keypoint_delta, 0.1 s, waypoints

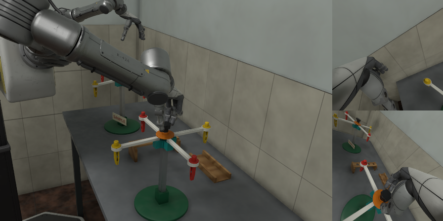R 19 396 839, 0 100 -1, 46 1 89, 42, tips 14 21 134, 26 80 135, 7 79 135, -11 44 71. L -164 274 1639, 0 100 0, -80 0 -60, 104, tips 9 10 133, 25 -112 135, 7 -113 135, -11 -113 131. Base. Camera 705, 2 39 92, 100 -5 0

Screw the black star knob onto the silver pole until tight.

R501500499555500496445499508t500499500i499501500m500500499 L501499499500501500500501500 B500500500
